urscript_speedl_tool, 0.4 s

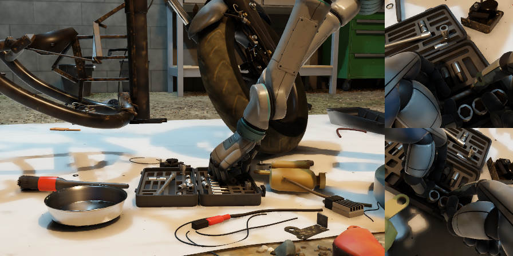R 151 263 1021, 24 94 -25, -97 24 -3, 0, tips 32 78 94, 29 110 116, 5 29 74, -8 26 69, -19 28 64. L 92 280 967, 20 91 36, 97 -23 4, 0, tips 18 -37 104, 19 -57 103, 6 -36 87, -9 -31 78, -18 -33 71. Camera 294, 0 16 99, 100 0 0

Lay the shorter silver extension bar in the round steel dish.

speedl(in_tool([0.001, 0.000, -0.003, 0.00, 0.00, 0.00]), a=5) # right
rq_move(255) # right
set_thumb([0.000, 0.000, 0.000]) # right
set_index([0.000, 0.000, 0.000]) # right
set_middle([0.000, 0.000, 0.000]) # right
set_ring([0.000, 0.000, 0.000]) # right
set_little([0.000, 0.000, 0.000]) # right
speedl(in_tool([0.000, -0.001, 0.001, 0.00, 0.00, 0.00]), a=5) # left
rq_move(255) # left
set_thumb([0.000, -0.003, 0.000]) # left
set_index([-0.002, 0.007, -0.003]) # left
set_middle([0.000, 0.000, 0.000]) # left
set_ring([0.000, 0.000, 0.000]) # left
set_little([0.000, 0.000, 0.000]) # left
